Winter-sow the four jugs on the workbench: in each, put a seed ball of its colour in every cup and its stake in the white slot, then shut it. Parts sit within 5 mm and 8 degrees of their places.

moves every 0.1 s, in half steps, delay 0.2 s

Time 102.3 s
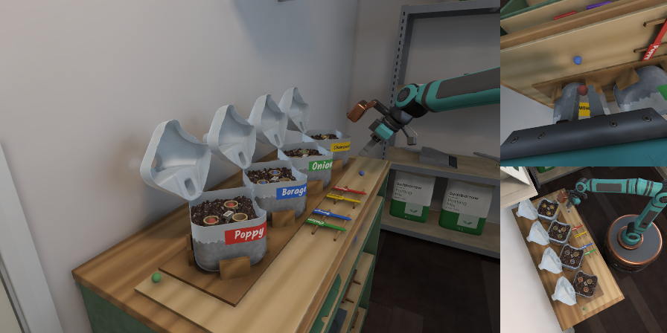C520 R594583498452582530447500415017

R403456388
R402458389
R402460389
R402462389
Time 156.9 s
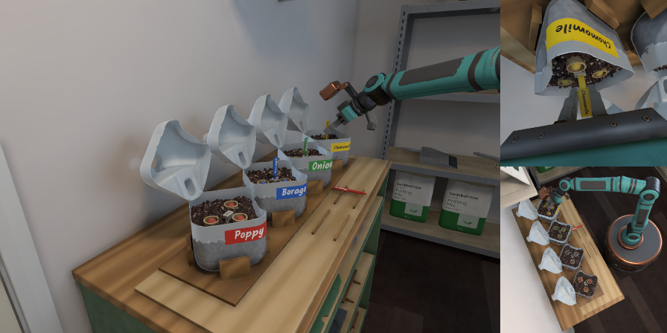C520 R571571527439569539446500416022

hold
hold
R499500497500500500510
hold
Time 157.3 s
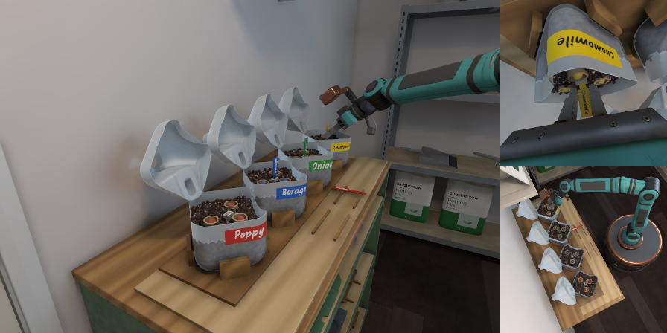C520 R571574527439569539446500416022

hold
hold
R502494497
R510486492
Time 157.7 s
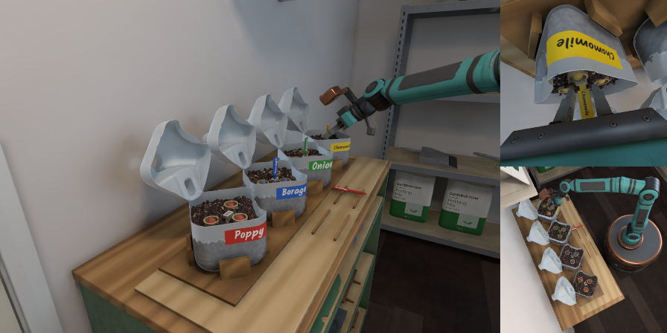C520 R571574527439569539446500416032

R518476486
R523468470
R522464453499500497500
R518468426498500496500
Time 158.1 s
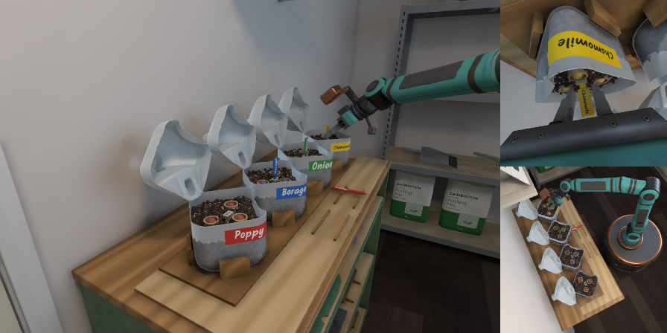C520 R572573526439569539446500416032

R513470404497500493500
R507486382495500492500
R503500370495500490500
R504524366493500489500
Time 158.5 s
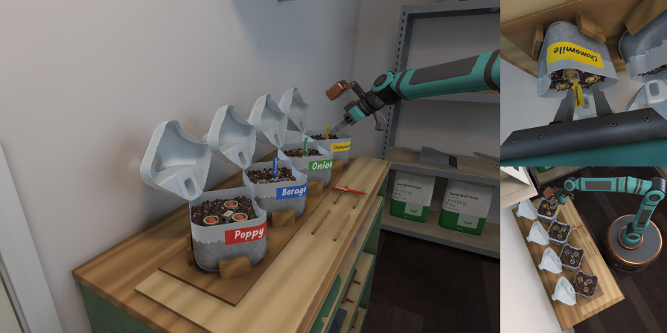C520 R575568517440570538446500416032

R502542367491498488500
R504558373491498488500
R504568376491498488500
R506574381491500488500
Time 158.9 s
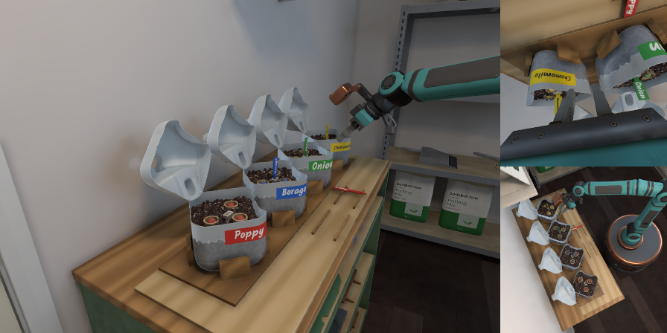C520 R576571497444574536446501416032

R506574384493500489500
R504570394494500491500
R501564407495498492500
R499556429496498495500
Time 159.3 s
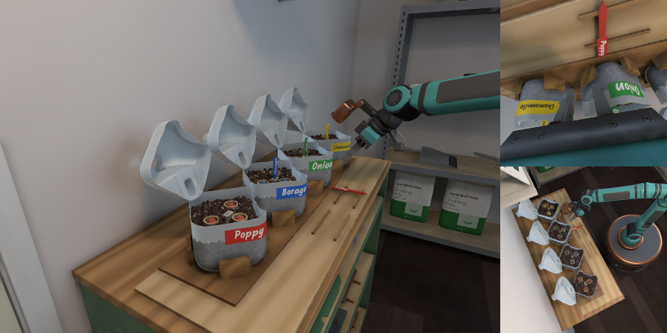C520 R576582479449579533447501415032

R496550450
R496534472
R498518485498500499500
hold
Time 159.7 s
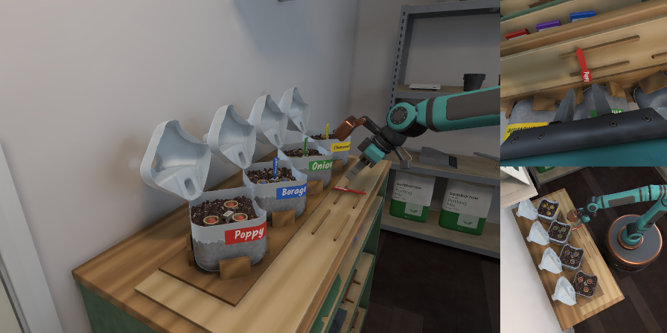C520 R576591466451582531447501415032

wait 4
R503498499
R502498501
hold
hold
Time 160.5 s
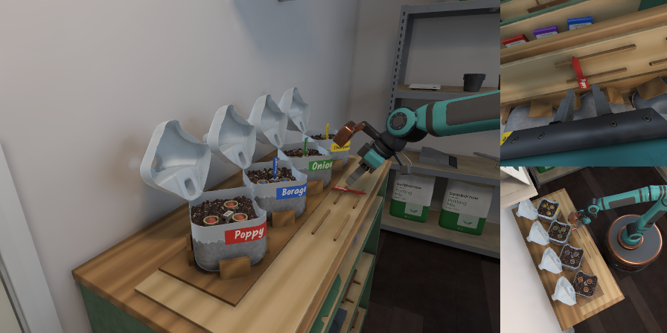C520 R576594465452582530447500415032

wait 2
R500510500
R497524501
R493538503
R492542505
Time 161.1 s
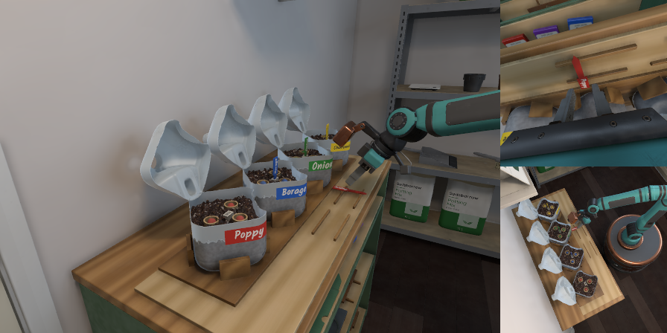C520 R576594465451582530447500415032

R493538503
R496528502
R497516501
hold
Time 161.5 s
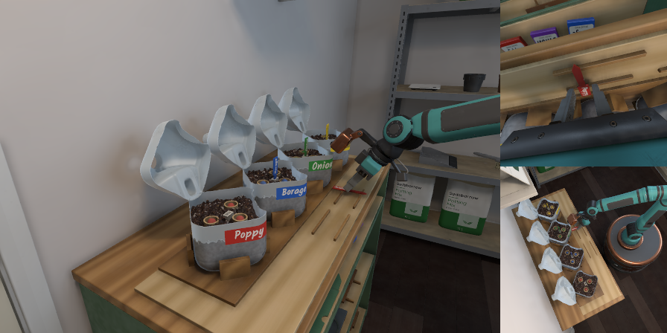C520 R574600466452582530447500415032

hold
R501500498500500500497
hold
R501498498500500500497
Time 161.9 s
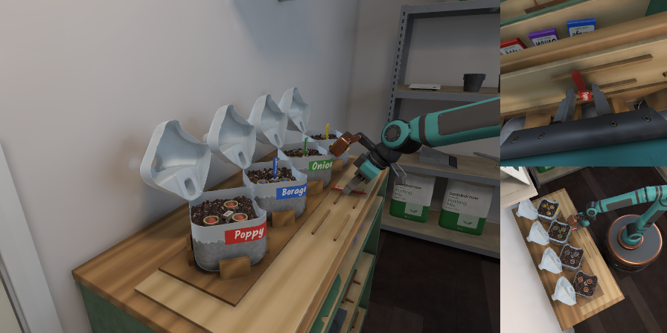C520 R574603466451582530447500415032

hold
R501498498500500500497
hold
R501498498500500500497
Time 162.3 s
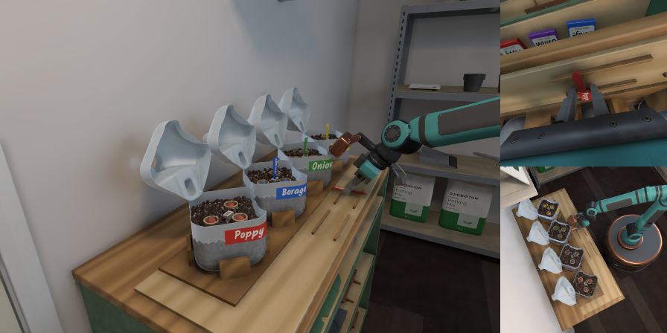C520 R574603466452582530447500415026

hold
R499496497
R496488488
R490476475
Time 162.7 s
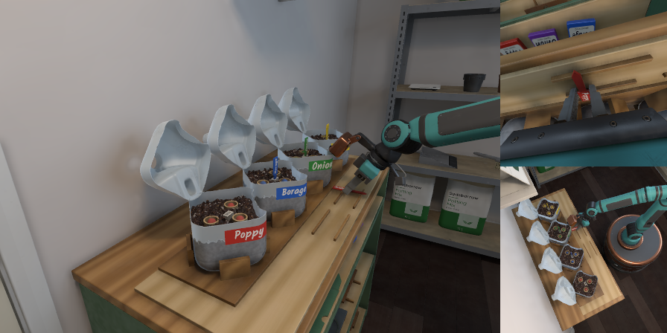C520 R574603466452582530447500415022

R477466453
R464462433
R450460410
R440458392
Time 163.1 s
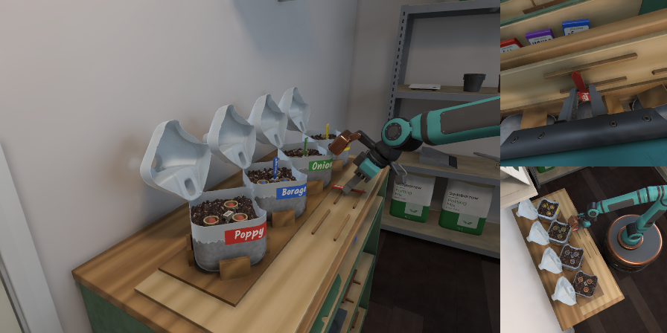C520 R572600462452582530447500415022

R434456379
R430454374
R428452373
R426450374
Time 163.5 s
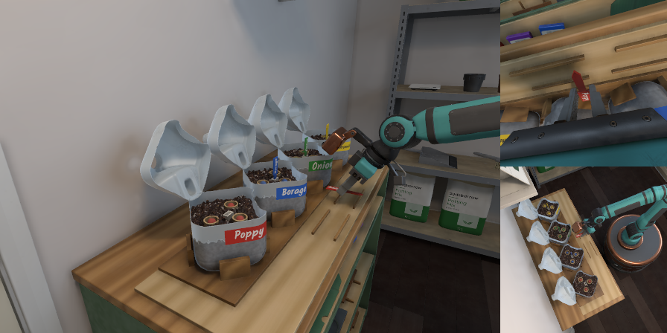C520 R563594446452582531447501415022

R424448375
R423446377
R421446378
R420446379
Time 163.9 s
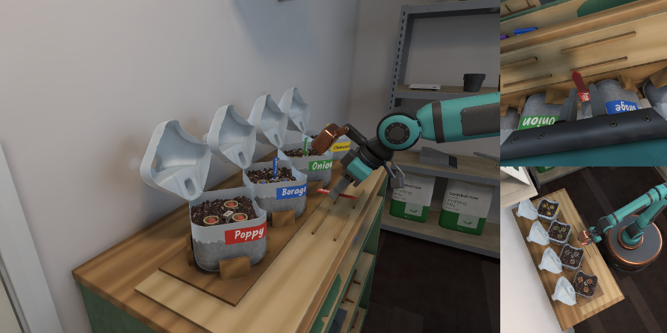C520 R551586427452582531447501415022

R417448380
R415450379
R412454380
R410460380
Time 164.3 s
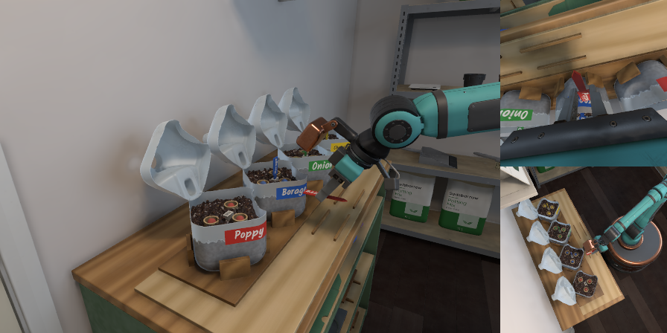C520 R539578409452582531447501415022

R409468382
R409474385
R417484394
R428494408
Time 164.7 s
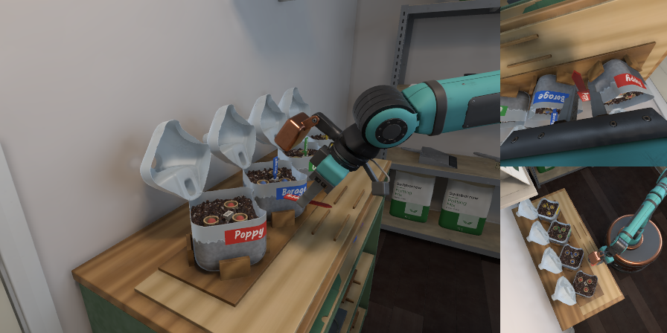C520 R525572391452582531447501415022

R446506428
R461514450
R479520470497500498500
R490522486494500491500
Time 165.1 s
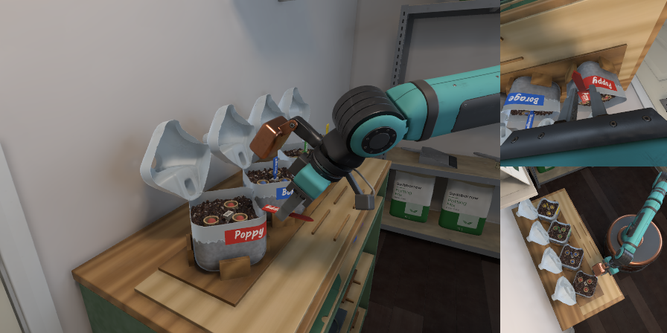C520 R513572377452582531447501415022

R495526497490498486500
R493530503487498483500
R489530507487498480500
R486526510487500480500
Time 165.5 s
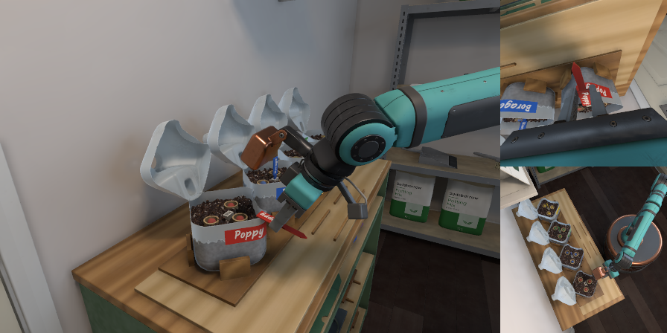C520 R511576374456585528447500415022

R485522509488500481500
R486512510491500485500
R494494506495500490500
R501474503
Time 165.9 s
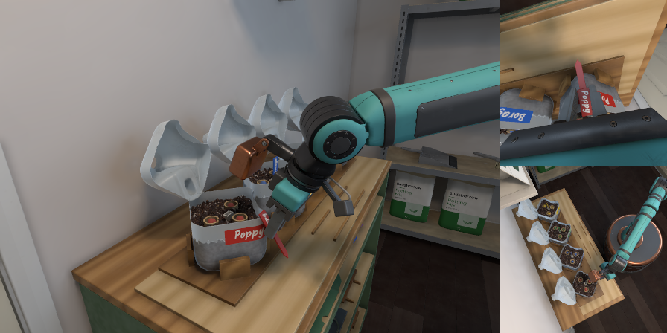C520 R508580376465591521448500415022

R503446499501500503500
R503424499505500510500
R497402501511500516500
R492390505513500520500
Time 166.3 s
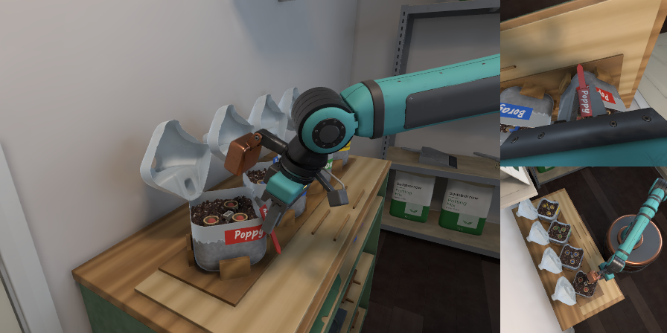C520 R508576376467592520448500415022

R484394511514500523500
R475410517514500523500
R464434524512500522500
R452456531512500522500
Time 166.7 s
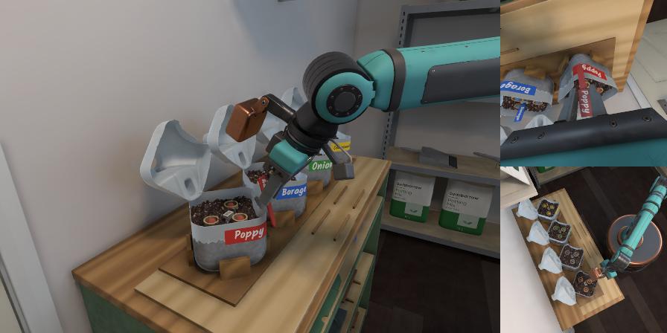C520 R505559377457586527448500415022

R439482542514500523500
R430500548516500524500
R430516548514500523500
R436524543512500519500
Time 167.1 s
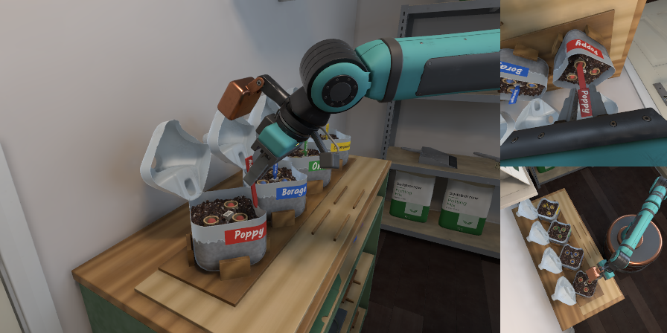C520 R498554382448579532448500415022

R451528533
R466528524
R482520514
R494508506501500503500
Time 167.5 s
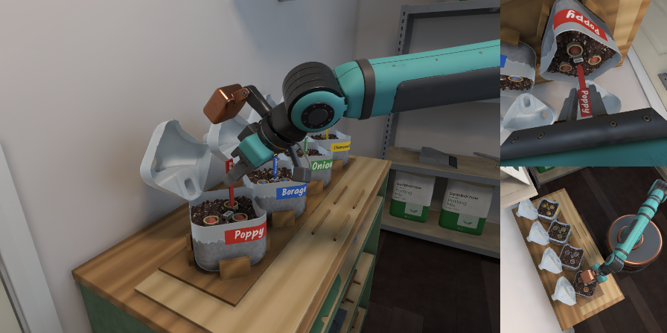C520 R488558389441572536448500415022

hold
R503498499
hold
hold
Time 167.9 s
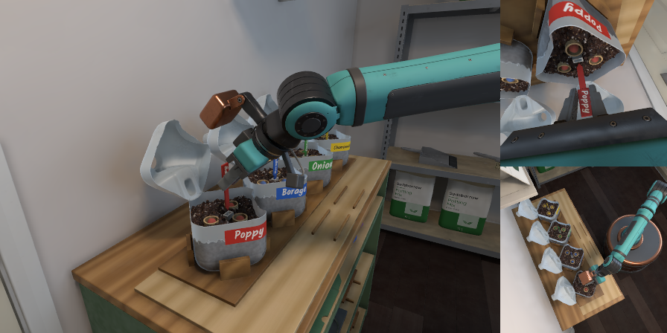C520 R486560390441572537447500415022

R504506500
R504516500502502501500
R504526500
R503532499
R503536499
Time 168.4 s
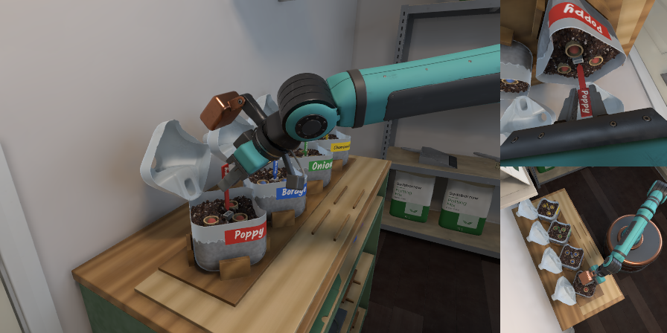C520 R486562390441571537447500415022

R503540499
R504542500
R503542499
R503532499
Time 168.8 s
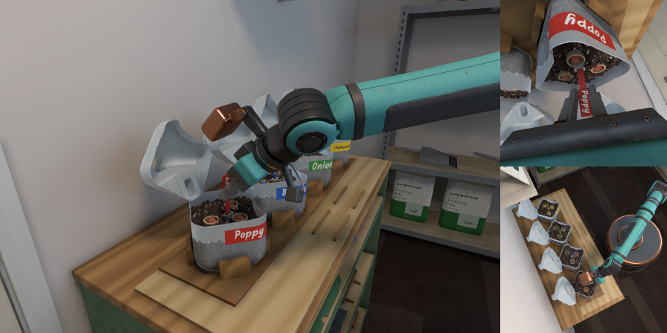C520 R486567390441571538447500415022

R503524499
hold
hold
hold
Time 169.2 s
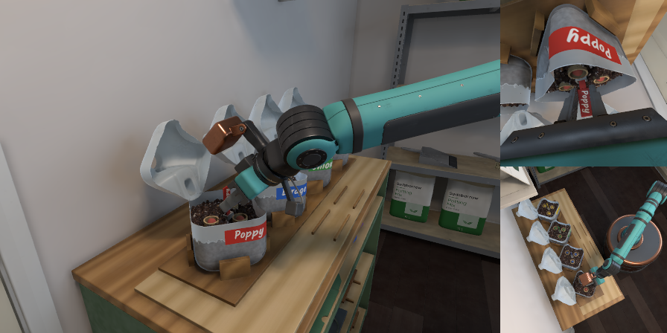C520 R486573390441571538447500415022

R503500499498500499510
hold
hold
hold
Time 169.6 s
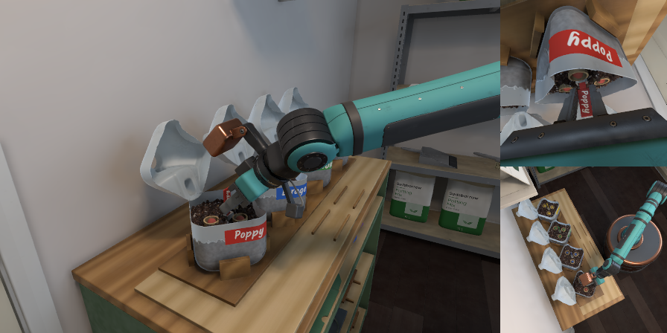C520 R487574390440571538447500415031

R504494500
R513484494
R521472489
R525450487
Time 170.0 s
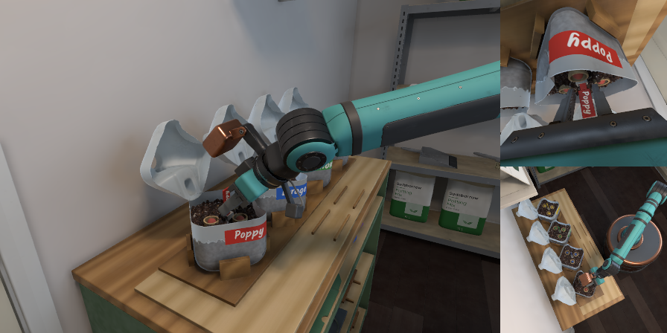C520 R487574390441572537447500415032

R518432490
R504408500
R486390510498500499497
R467378522499500497500
